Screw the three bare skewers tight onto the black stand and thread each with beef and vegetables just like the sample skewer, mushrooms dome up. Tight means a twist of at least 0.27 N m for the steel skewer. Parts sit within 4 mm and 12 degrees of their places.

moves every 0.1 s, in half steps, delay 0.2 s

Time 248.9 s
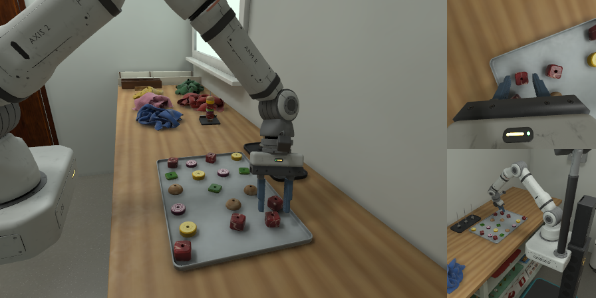C524 R532591372501593463400499493046e466472382

R497518499
hold
R500500500
R500500500502500499481
R500500500
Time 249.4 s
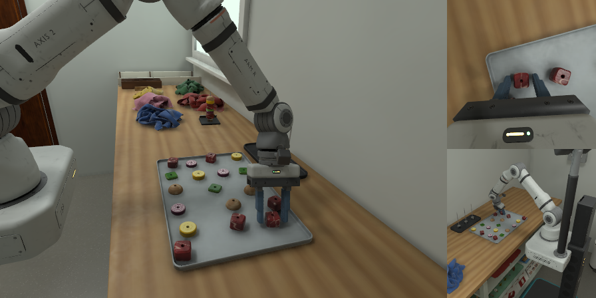C524 R532596372503592462401498487046e467474382

hold
hold
hold
hold
hold
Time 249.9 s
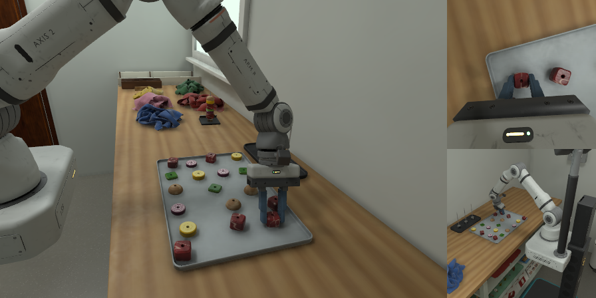C524 R532596372503593463401498487031e467474382

hold
R501478502500498500500
R501454508500494500500
R505436533499476498500
R506434556500458500500
R508436572498446501500
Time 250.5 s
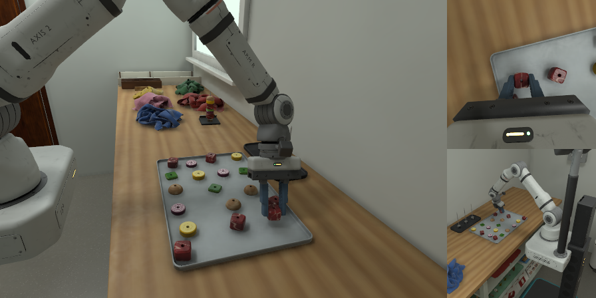C524 R533588374506593463402499480030e463469383

R509442574498442501500
R509446576500442500500
R509448576500442500500
R508448577500442500500
R508448577500442500500
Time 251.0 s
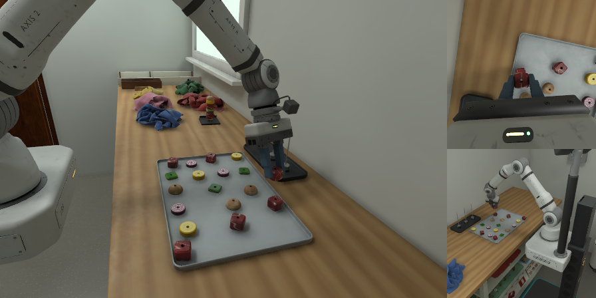C524 R536573394524592470424498435030e453461388

R508448579500442500500
R507450581501442502500
R507450586501442502500
R507454592502442499500
R507462603502446499500
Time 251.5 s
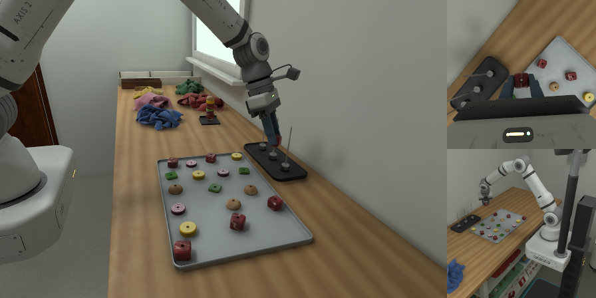C524 R538560415534593486467498406030e445456392

R507472614500450500500
R507488618500458500500
R507496618500464500500
R506502616500468500500
R506502616502470499500
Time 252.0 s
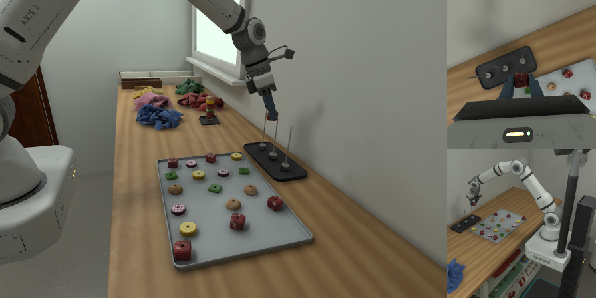C524 R540554444537593501508498400030e445459400

R505504613502470499500
R505502604502472499500
R505502580500480500500
R502500553500488500500
R500500526503494501500
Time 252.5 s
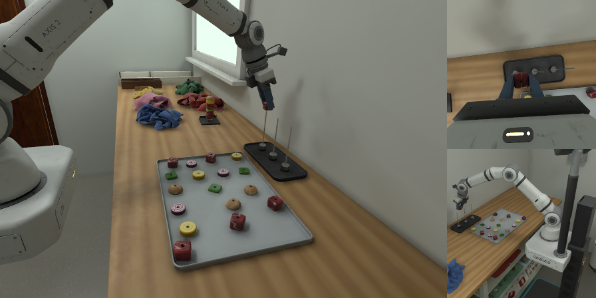C524 R541555471536593510532498405030e450470412

hold
hold
hold
hold
R498508501
